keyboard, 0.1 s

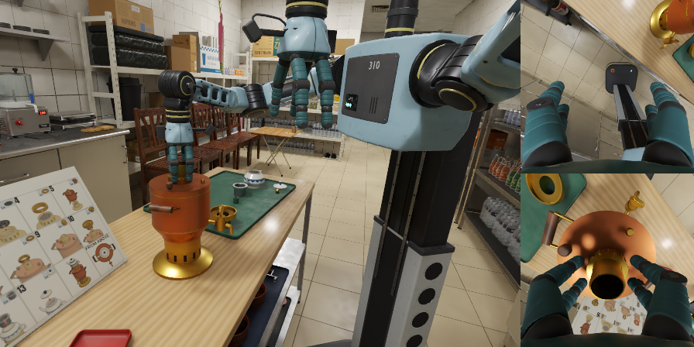R -199 238 716, -1 100 0, 36 0 -93, 61, tips 18 -38 131, 19 39 131, -19 38 131, -19 -38 131. L 62 46 461, 0 100 0, -24 0 97, 112, tips 19 66 131, 19 -66 131, -19 -66 131, -19 66 131. Base. Camera 510, 1 31 95, 100 -5 0

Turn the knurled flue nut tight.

R> q12 x1
